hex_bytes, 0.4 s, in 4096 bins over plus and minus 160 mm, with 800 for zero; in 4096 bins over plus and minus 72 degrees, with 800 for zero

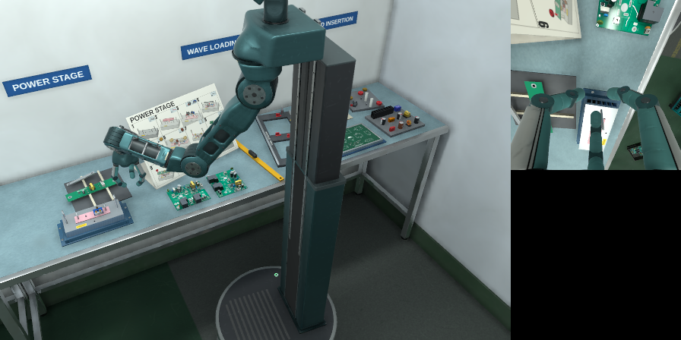R -457 1021 1223, 0 100 0, 12 0 -99, 41, tips 0 -28 152, 25 14 153, -25 14 153. Base. Camera 1145, 0 62 78, 100 1 0

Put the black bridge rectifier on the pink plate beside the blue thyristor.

800800800800800800BA88008008008008008008008008003C5800801
